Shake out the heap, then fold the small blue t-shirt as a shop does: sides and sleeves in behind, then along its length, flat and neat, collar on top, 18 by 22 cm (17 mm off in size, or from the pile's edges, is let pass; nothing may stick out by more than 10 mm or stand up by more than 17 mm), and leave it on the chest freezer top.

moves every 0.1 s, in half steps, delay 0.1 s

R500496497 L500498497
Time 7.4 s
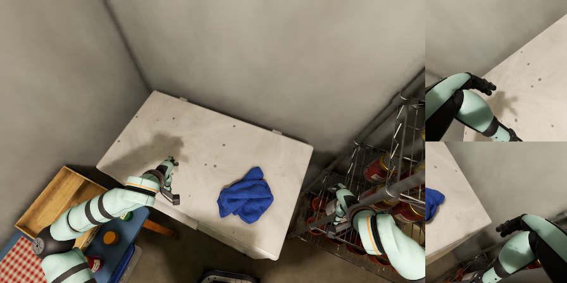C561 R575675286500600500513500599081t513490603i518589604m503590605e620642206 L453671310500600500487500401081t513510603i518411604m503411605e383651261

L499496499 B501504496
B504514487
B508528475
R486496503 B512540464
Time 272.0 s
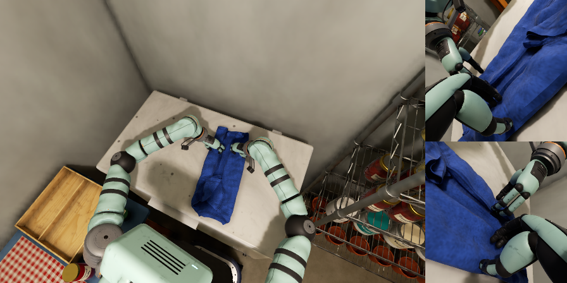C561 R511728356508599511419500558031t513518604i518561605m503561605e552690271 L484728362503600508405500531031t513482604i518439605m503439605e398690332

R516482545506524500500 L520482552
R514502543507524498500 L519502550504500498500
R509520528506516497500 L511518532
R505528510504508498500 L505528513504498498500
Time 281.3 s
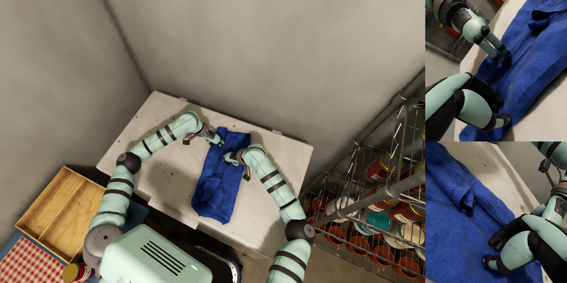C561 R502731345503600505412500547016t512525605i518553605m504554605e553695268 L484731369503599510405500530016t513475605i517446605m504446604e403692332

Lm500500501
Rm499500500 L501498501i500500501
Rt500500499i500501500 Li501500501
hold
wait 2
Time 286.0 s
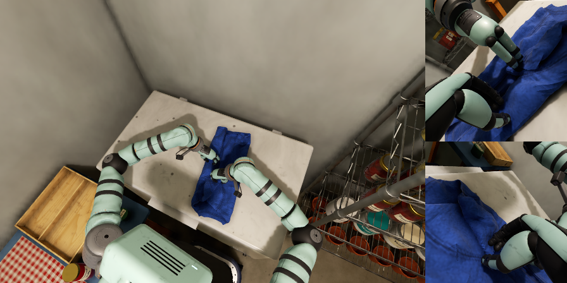C561 R488727324500600500406500534017t513525605i518554606m504554605e558695264 L478727347500600500405500531016t512475605i517446605m503446605e389690331

R479478458500496500500i500499500m500500499 L476476461
R480500460500496500500 L475500463
R486524474i500499500 L484524476
R495538487 L494540489
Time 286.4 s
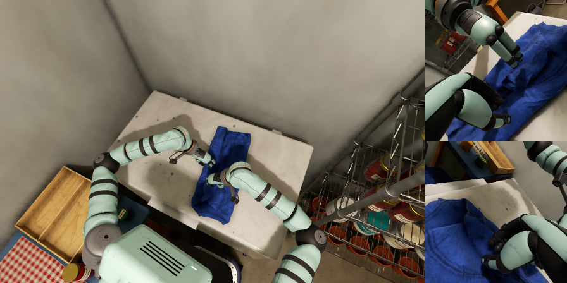C561 R485722317501600500405500531016t513525605i518554606m503554605e560693264 L474722340500600501405500531017t513475605i517446605m503446605e383687329

R500538494 L498538496
R500528497 L500528497
R500514497 L500514497
hold
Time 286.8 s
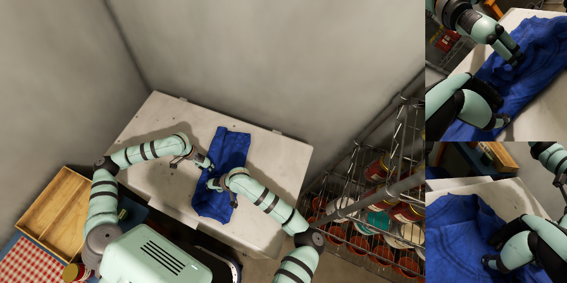C561 R484730315500600500405500531016t513525605i518553606m503554605e559698262 L473730339500600500405500531017t513475605i517446605m503446605e382691328

hold
Rm500500501
L501498499
R500496497 L500494497
R500478497i499501500 L500476497i500501500
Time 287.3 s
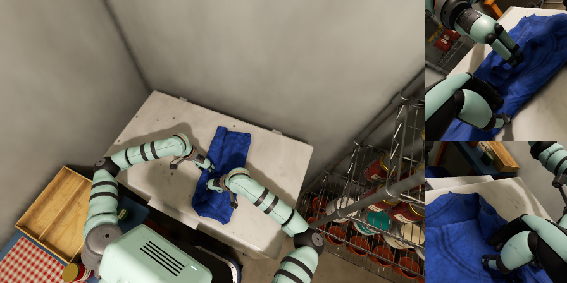C561 R484731315500600500405500531016t513525605i518553605m503553605e559699262 L473731339500600500405500531017t513475605i517446605m503446605e382692328

R497460494 L498456493
R485454483 L491452480
R475458471 L485458467
R469478466i501500500 L479478458
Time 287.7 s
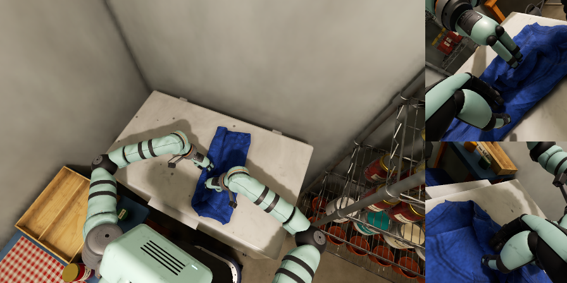C561 R482724314500600500405500531016t513525605i517554605m503554606e560694263 L472724337500600500405500531016t513475605i517447605m503446605e380687328

R469502466 L478502460
R478524477 L486526474
R491538489 L495540487
R500540497 L500538494
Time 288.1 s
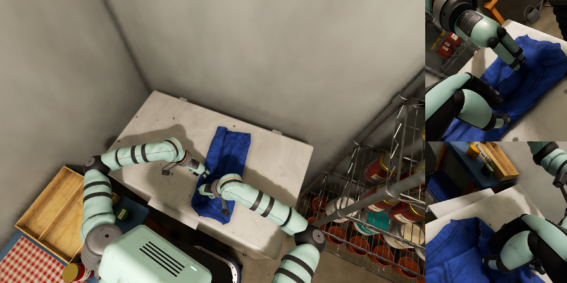C561 R476724308500600500405500531016t513525605i518554605m503554606e559695264 L468724330500600501405500530016t513475605i517447605m503446605e375687327

R501530499 L501528496
R500514497 L500514497
L500502497
Li500499500
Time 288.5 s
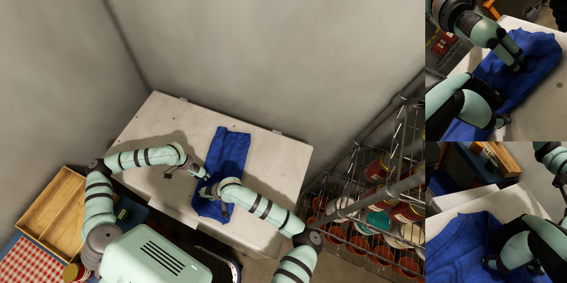C561 R476731307500600500405500531016t513525605i518554605m503553605e558699262 L468731329500600500405500531016t513475605i517447605m504446605e375691325

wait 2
Ri499500500 Li501499500
hold
Rm500501500
hold
Rm501502501
R503498497t500497500i500503500m501505501 L500496497t500502500i500497501m500497500
R503484497t500490500i501509500m501511501 L499482499t500507499i500491500m500491499
R504466496t500486499i501517499m500519500 L499464499t500513500i499483500m500483499
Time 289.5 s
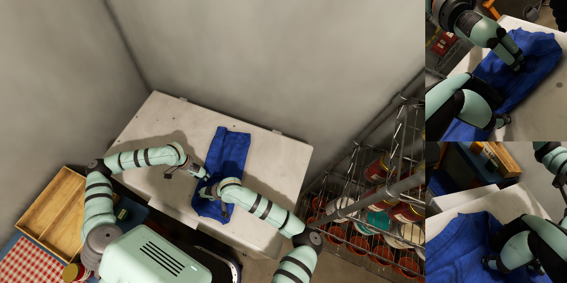C561 R476731307500600500405500531017t513525605i517554605m504554605e558699262 L468731329500600500405500531017t513476605i518446605m504446605e375691325

R510448495t500489500i500513500m500518500 L499448499500498500500i499487500m500487500
R515438495499504499500i500506500m499506500 L496438499499496501500t500507500i500494500m500494501
R522440491497514494500m499498500 L493442502500486506500
R531448491494524492500i500499500 L490448502500474508500i500501500m500501500
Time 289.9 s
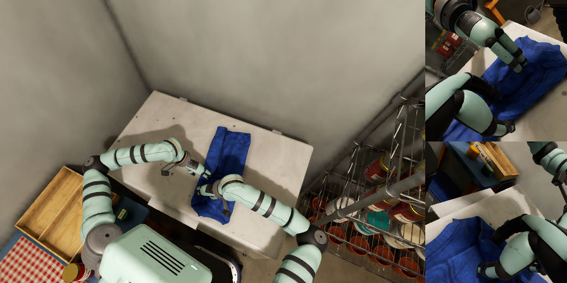C561 R478721307501600500405501532047t513512605i518569605m504572605e561692263 L467721330500600500404500529044t512488605i518431606m503431605e374684327

R542452490494530492500i500499500m500497500 L487452502500470511500
R552456489494532492500 L485456505500468511500
R556460487493532490500 L483460503500468511500
R558462488493530490500 L482462505500470511500
